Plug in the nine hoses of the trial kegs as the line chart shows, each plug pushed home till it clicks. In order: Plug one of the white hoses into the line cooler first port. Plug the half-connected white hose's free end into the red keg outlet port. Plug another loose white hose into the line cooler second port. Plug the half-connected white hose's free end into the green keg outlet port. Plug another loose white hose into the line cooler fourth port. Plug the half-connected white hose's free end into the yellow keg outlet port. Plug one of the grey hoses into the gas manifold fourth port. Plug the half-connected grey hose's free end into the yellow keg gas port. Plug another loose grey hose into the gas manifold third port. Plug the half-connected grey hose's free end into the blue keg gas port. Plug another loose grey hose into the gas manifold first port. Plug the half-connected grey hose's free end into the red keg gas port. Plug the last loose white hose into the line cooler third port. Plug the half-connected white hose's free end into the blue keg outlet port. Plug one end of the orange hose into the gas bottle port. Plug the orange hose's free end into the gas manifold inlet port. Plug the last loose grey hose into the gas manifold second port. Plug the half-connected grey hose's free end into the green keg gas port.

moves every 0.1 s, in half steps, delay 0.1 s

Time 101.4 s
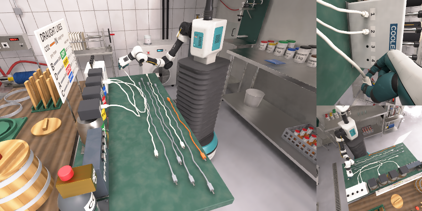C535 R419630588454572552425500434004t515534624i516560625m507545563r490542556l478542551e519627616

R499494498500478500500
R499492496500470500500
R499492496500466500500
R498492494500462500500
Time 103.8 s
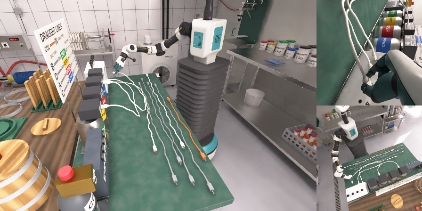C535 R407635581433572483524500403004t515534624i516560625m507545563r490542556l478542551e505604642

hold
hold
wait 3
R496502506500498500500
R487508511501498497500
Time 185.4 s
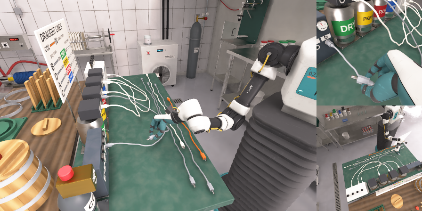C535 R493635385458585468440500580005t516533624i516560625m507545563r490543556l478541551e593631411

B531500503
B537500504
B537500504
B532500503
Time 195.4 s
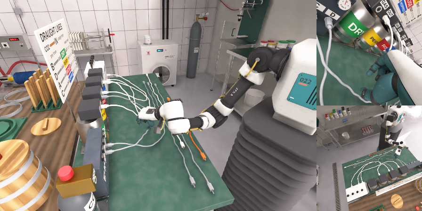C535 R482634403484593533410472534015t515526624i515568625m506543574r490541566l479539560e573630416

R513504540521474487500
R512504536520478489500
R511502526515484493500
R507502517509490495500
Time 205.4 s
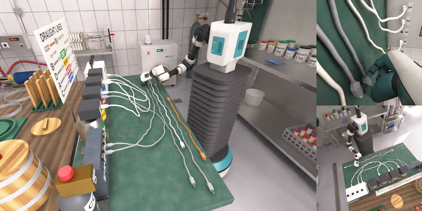C535 R467660578479572566404500471004t515534624i516561625m506544569r490540561l479540555e566626598

R501474497m500500497r500500497l500501498
R498456494500498500500m500500497l500501498
R496442487502492499500m500500497r499501498l500501498
R489438474500486500500
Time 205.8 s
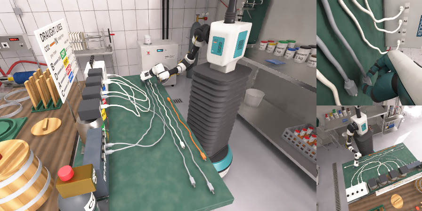C535 R467655578479572566405500470004t515534624i516561625m506544565r491540558l479540553e564625600

R485438461500478500500
R479442448500470500500m500501499r500501499l500501499
R476446438500464500500
R473448435500462500500
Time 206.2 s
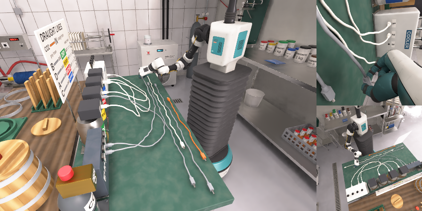C535 R464643570469572562410500456004t515534624i516561625m506544563r490541557l478541551e559623601

R472448433500462500500t504529487i505472487r500502499
R472450433500460500500t504532485i506469484
R472450433500460500500
R472448433500460500500t505531485i505468484
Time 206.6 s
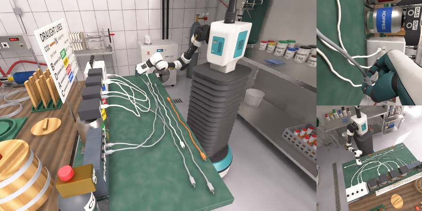C535 R457633557454572552426500433004t514534624i517561625m506545563r490543556l478542551e553623597

R473448435498460501500
R473448435498460501500
R471448436498460501500
R470450434500460500500
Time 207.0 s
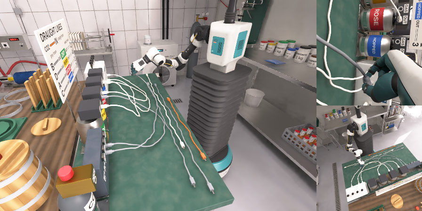C535 R451623543441572537448500415004t514535623i516561625m506545563r490543556l478542551e544621592

R470448434500460500500
R473450435500460500500
R471448438498460501500
R471450436497460499500
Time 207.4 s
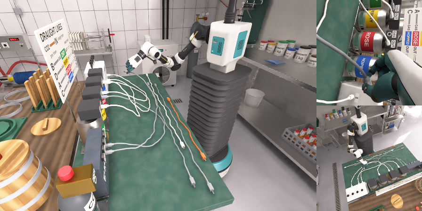C535 R444613528433572519474501403004t514535623i516561625m506545563r490543556l478542551e533619584

R471450438499460498500
R471452438500462500500
R470456440500464500500
R468470447498468501500
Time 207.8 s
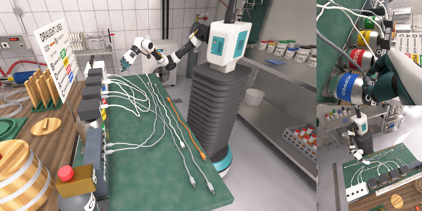C535 R437604515431572499502501400004t514535623i516561625m506545563r490543556l478542551e522613573

R467486456498474501500
R468504466500482500500t507531486
R471514476500488500500
R481518485
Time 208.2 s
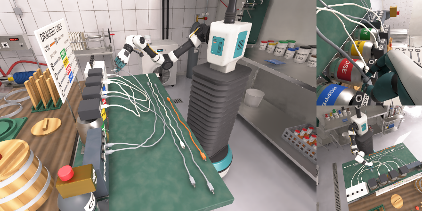C535 R430601504432572485522500402004t514535624i516561625m506545563r490543556l478542551e516607561

R487514494
hold
hold
hold
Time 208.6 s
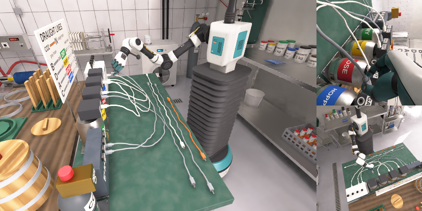C535 R426605502433572484524500403004t516534624i516561625m506545563r490543556l478542551e515606559

hold
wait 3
R504496501
hold
hold
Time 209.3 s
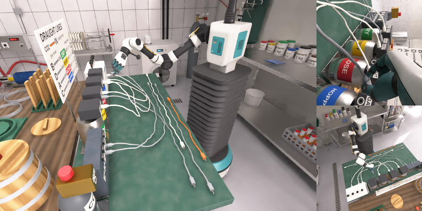C535 R427605503433572484524500403004t516534624i516561625m506545563r490543556l478542551e515606559

R502496499
R495500504500498500500
R488508508
R478516516501496497500
R469520521501496496500
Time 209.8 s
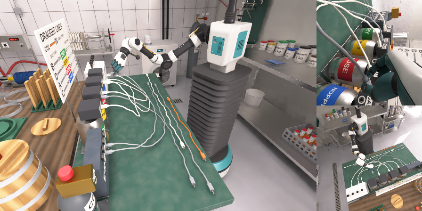C535 R425606503433572483525500403004t516534624i516561625m506545563r490543556l478542551e514605559

R466518517501498496500
R470514510501498497500
R475504500
R478498497
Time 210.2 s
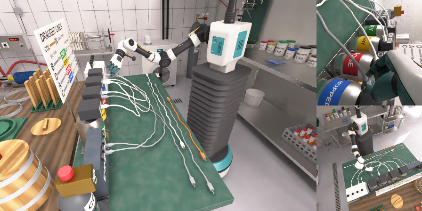C535 R418610507436574482527500404004t516534624i516561625m506545563r490543556l478542551e511601559

R484494495
R486496494500498500500
R486494496500494500500
R486494496500492500500
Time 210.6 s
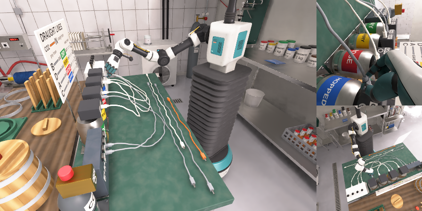C535 R413611506436574482528500404004t517534624i516561625m506545563r490543556l478542551e508596555

R484496497500492500500t502531485
R484496497501492502500
R482494497499492503500
R480496496499494503500t499530486
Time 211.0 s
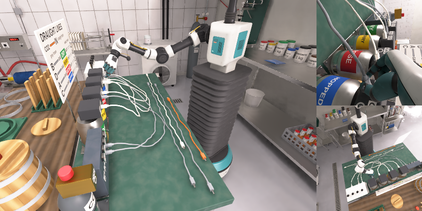C535 R411610505437575478534500406004t520535624i516561625m506545563r490543556l478542551e506591552

R484496497500496500500
R488496495t499531485
hold
hold
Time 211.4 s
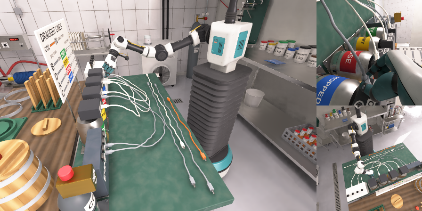C535 R410610505439575475537500407003t521535624i517561625m506545563r490543556l478542551e504586551

R499498496499512503500
R508498498499520503500t499524490i504475489
R508498498501516502500t500509497i501491497
R504496499501508502500t502499500i501501500
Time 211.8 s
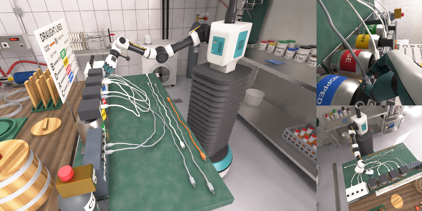C535 R410611505437575479531500405004t518535624i515561625m506545563r490543556l478542551e506591552

Rt503498499i501504500
Rt502496499i501505500
Rt499493500i500506500m500499505r500498504l500498504
Rt496494501i499504501m500499506l500499503
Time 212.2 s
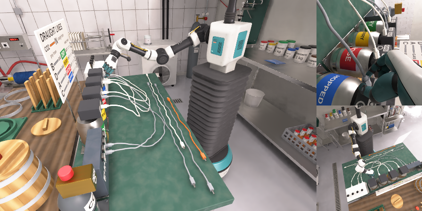C535 R410611505436574481528500404009t521531623i517565625m506545563r490543556l478542551e507593553

Rt496497501i499501500m500500506r500498507l501498506
R506494498t497499500i499499500m500500506r500500504
R508488499t498500500i499499500m500500502r500500504l500500503
R513480502m500500502l500500502
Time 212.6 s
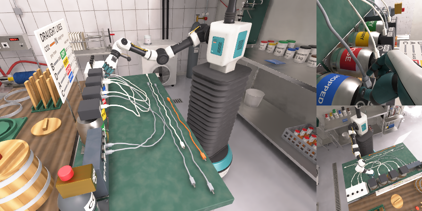C535 R410610505436574481528500404015t517526624i516568625m506544570r490541562l479539557e507593553

R525466507m500500502r500500502l500500502
R539456509
R552450512499502498500m500500502r500499501
R563454513496506495500r500499501
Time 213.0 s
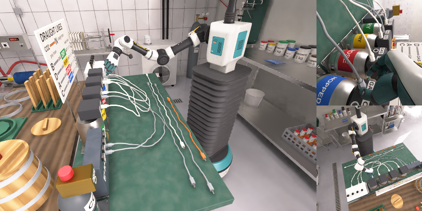C535 R415605506435574481528500404016t515526624i515568626m506544573r490541565l478539559e508596556

R563472513492512488500m500500501
R556490511489520480500
R551504509486524477500
R549510507486526475500
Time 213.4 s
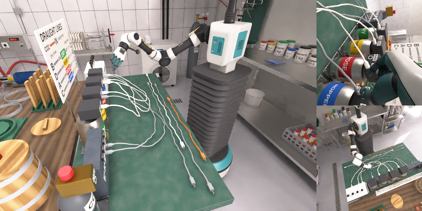C535 R427599509440578483519494402015t515526624i515568626m507544574r490540566l478539559e512602565

R547514508486528475500
R544516507486528475500
R542520507484528476500
R540524508484526476500
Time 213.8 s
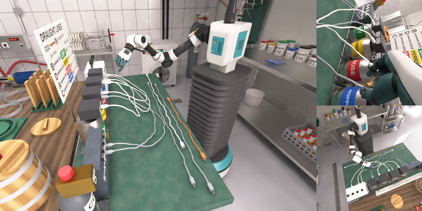C535 R437603511451586486497482402015t515526624i515568626m507544574r490540566l478539559e517607573

R540528508486528475500
R538528507486528475500
R535532505486526475500
R535532505486526475500
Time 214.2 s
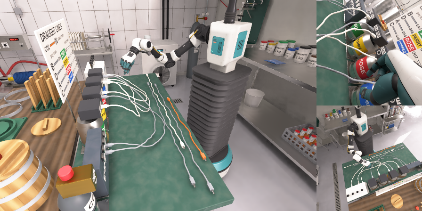C535 R445609513465592484474474407015t515526624i515568626m507544574r490540566l478539559e523611582

R536532507486528477500
R536534507486528475500
R536534507486528475500
R536534507486528475500
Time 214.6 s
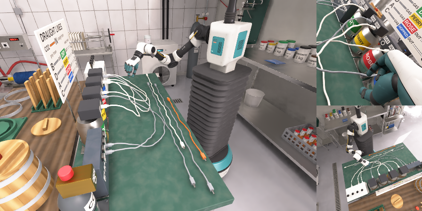C535 R452617514478595480451472417015t515526624i515568626m507544574r490540566l478539559e530614588

R536534507486528477500
R536534507484528478500
R534532508486526477500
R532530509486524477500
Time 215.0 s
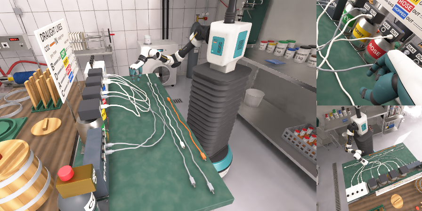C535 R460625516490596473431474432015t515526624i515568626m507544574r490540566l478539559e537616594

R525522505490518482500
R517514501494512489500
R510506499496506495500
R504500499
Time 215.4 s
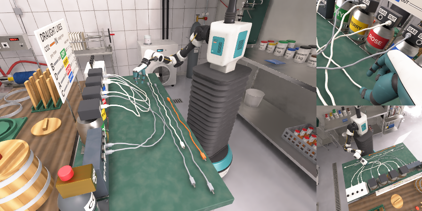C535 R465630517498594467420479445015t515526624i515568626m507544574r490540566l478539559e542617598

hold
hold
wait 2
R501498497
hold
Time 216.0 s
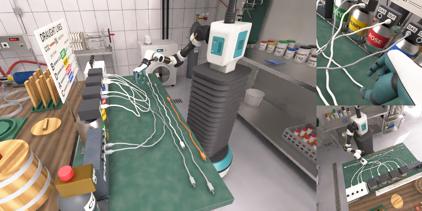C535 R465631517498594466419479445015t515526624i515568626m507544574r490540566l478539559e542617599

R501498497
hold
hold
B500501500
B502506500
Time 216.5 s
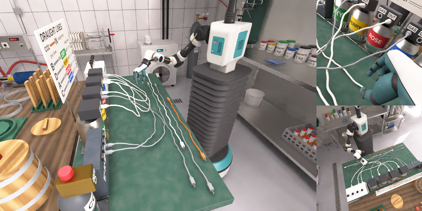C535 R465631517498594466419479445015t515526624i515568626m507544574r490540566l478539559e542617598

B504512500
B506519500
B508525500
B511532501
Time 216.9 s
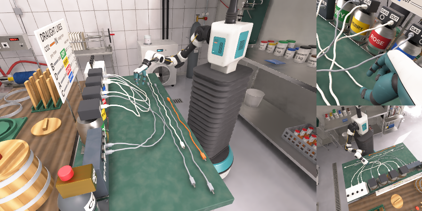C535 R467631513498594466419479445015t515526624i515568626m507544574r490540566l478539559e544617594

B513538501
B515543500
B516548500
B518553501
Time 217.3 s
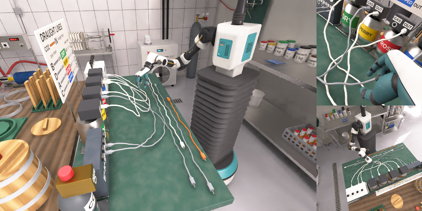C535 R472631497498594466419479445015t515526624i515568626m507544574r490540566l478539559e548617578

B519557501
B520561501
B521564501
B523567501
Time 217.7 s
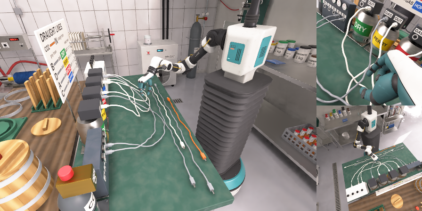C535 R479631473498594466419479445015t515526624i515568626m507544574r490540566l478539559e555617554

B523568500
B523570500
B524572501
B524571501
